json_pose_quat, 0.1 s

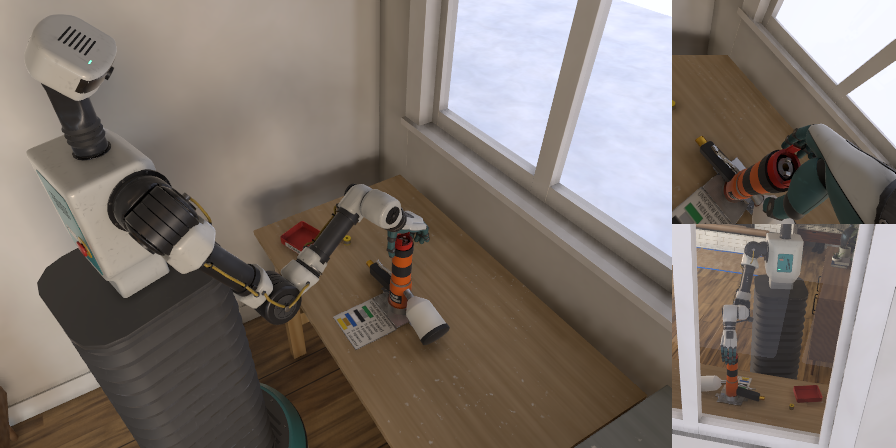R 551 -293 257, 0 0 -100, 100 1 0, 73, tips 15 3 124, 21 90 125, 4 91 125, -13 91 122, -28 93 108. Base. Camera -225 -913 1213, 49 56 -66, 72 -69 -5
{"arm": {"position": [0.551, -0.293, 0.257], "rotation": [0.000, -0.703, -0.711, 0.001], "gripper": 0.073, "thumb": [0.015, 0.003, 0.124], "index": [0.021, 0.090, 0.125], "middle": [0.004, 0.091, 0.125], "ring": [-0.013, 0.091, 0.122], "little": [-0.028, 0.093, 0.108]}, "base": [0.000, 0.000, 0.000]}

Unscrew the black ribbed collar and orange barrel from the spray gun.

{"arm": {"position": [0.552, -0.292, 0.256], "rotation": [0.001, -0.863, -0.505, 0.003], "thumb": [0.015, 0.002, 0.124], "index": [0.021, 0.091, 0.125], "ring": [-0.012, 0.091, 0.122]}}
